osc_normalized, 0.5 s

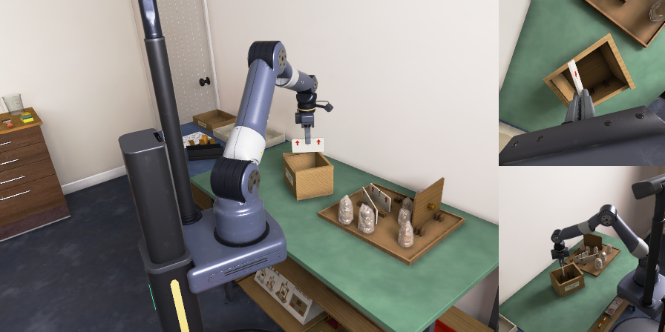R 490 332 198, 0 0 -100, -49 -87 0, 3. Base. Camera -238 -882 782, 33 84 -43, 91 -40 -9

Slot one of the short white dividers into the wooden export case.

[-0.057, 0.065, -0.001, -0.007, -0.004, 0.031, 1.00, 0.000, 0.000, 0.000]
